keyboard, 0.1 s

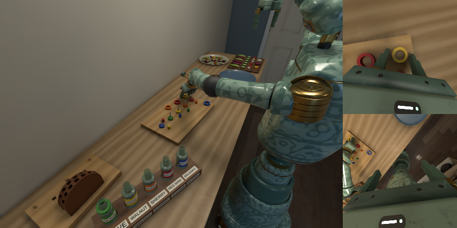R 496 192 1016, 0 100 0, 93 0 36, 110. L 80 608 1000, -27 86 43, 86 1 52, 54. Base. Camera 653, -1 61 79, 100 2 0

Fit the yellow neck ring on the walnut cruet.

L> f1 x1
